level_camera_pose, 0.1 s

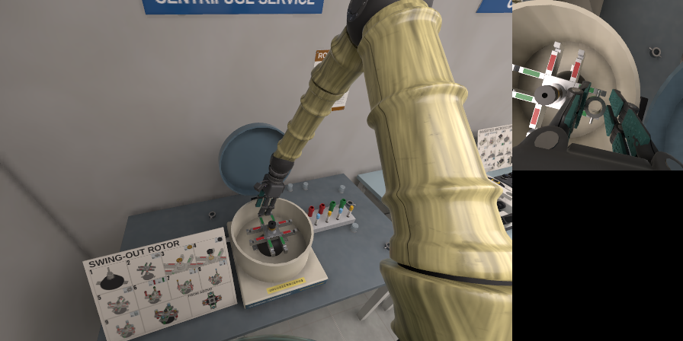R 31 652 582, -27 96 -9, -27 1 96, 35. Base. Camera 854, 0 62 79, 100 0 0
R508663396473596491473501596035 B500500500

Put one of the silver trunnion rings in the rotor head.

R508665396473596491473501596022
